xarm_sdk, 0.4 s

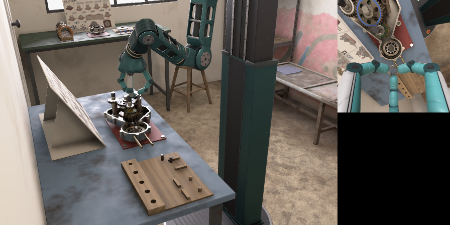R 378 27 984, 0 1 -100, -49 87 1, 21, tips 0 -20 136, 16 9 136, -16 9 136. Base. Camera 714 1111 1451, -36 -83 -43, -91 41 -3
arm.set_servo_cartesian([377.6, 27.3, 984.3, 179.6, 0.3, -150.3])
arm.set_gripper_position(123)
arm.move_thumb(0.0, -20.1, 136.1)
arm.move_index(16.1, 9.3, 136.2)
arm.move_middle(-15.9, 9.2, 136.2)
base.move(0.0, 0.0, 0.0)

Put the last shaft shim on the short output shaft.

arm.set_servo_cartesian([372.1, -71.9, 975.7, 180.1, 0.0, -168.5])
arm.set_gripper_position(36)
arm.move_thumb(0.0, -17.8, 134.7)
arm.move_index(12.3, 7.4, 133.8)
arm.move_middle(-12.0, 7.2, 133.8)
